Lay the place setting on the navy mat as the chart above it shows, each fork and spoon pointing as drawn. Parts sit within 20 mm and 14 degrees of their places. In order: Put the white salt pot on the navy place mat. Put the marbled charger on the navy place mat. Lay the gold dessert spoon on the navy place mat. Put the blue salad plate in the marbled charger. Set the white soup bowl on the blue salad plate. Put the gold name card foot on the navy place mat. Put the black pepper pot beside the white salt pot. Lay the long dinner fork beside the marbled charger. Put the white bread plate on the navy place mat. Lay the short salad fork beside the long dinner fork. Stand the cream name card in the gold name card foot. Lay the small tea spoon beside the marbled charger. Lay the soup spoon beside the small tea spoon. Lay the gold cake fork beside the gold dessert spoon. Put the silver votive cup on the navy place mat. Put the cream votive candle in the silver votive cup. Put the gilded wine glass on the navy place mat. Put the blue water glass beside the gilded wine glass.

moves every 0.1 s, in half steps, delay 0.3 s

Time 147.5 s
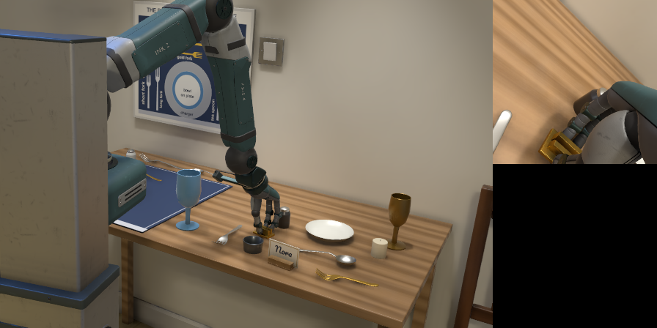C518 R518643570504600495569501573016t515528624i521559626m504559625e477506525

hold
Rt501508498i500494498m500497499
hold
hold
hold
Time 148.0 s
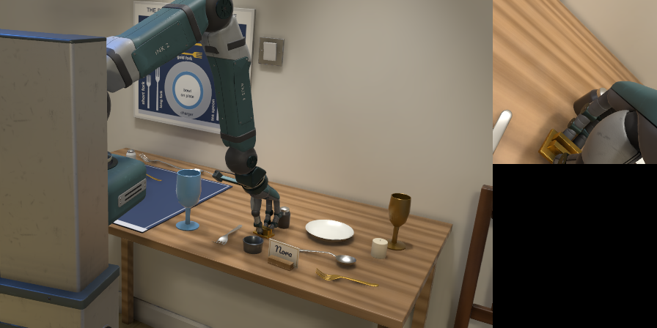C518 R518643570504600495569501573015t515529624i521559626m504559625e477506525

hold
hold
hold
R506502489
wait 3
R508498489
R508486489
R508474489
R508466489
R508468489
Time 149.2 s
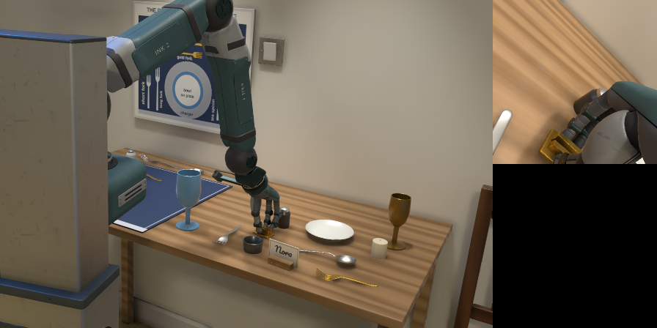C518 R518643569504600495569501573014t515529624i521558626m504558625e477506525

R508482489
hold
hold
R509484489
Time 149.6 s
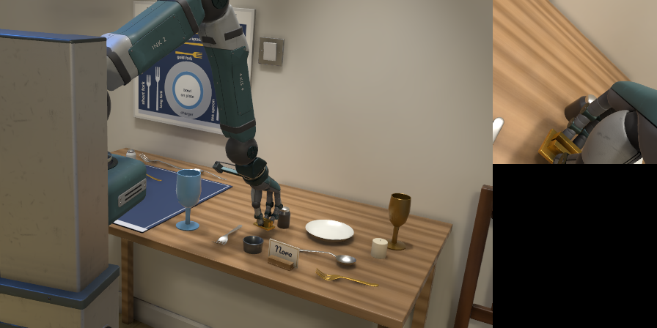C518 R518637569504600495569501573014t515529624i521558626m504559626e475501523

R516464484502502502500
R534446470503514504500
R554438457507524509500
R570444447509532509500
